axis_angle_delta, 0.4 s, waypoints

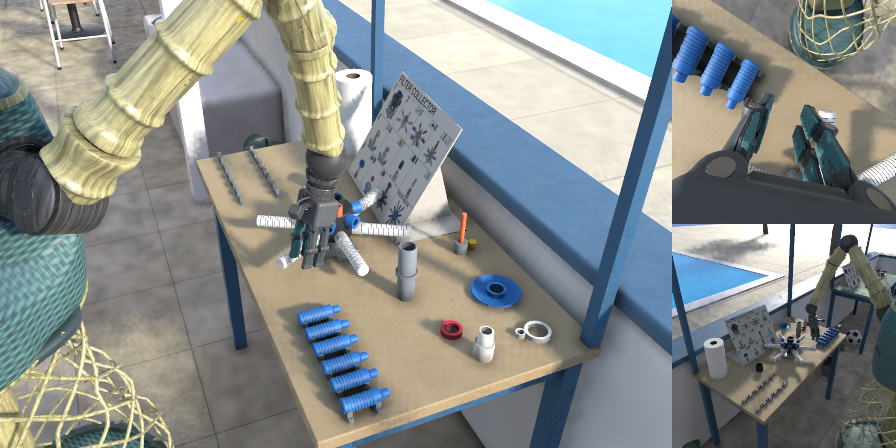R 462 -441 923, -23 11 -97, 40 92 1, 37. Base. Camera -445 -1096 1775, 69 44 -57, 53 -85 -2

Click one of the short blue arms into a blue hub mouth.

position: -5.8 -5.4 -0.2; rotation: 0.32 0.62 -0.71 16.4
base: 0.0 0.0 0.0
